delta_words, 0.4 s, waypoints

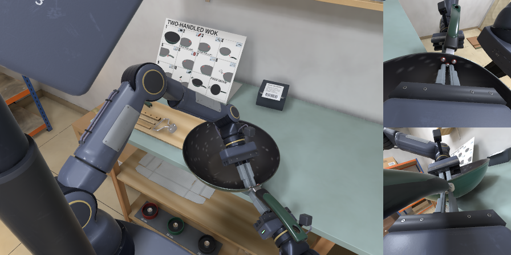R 192 691 461, -44 -7 89, 85 29 44, 7. L 180 680 494, 30 54 -78, -90 -10 -42, 8. Base. Camera 746, 0 67 74, 100 0 0

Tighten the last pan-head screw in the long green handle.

R left 1 tipaway 0 close 3 L right 2 tipaway 10 cw 10 tipright 24 close 2 B500500500
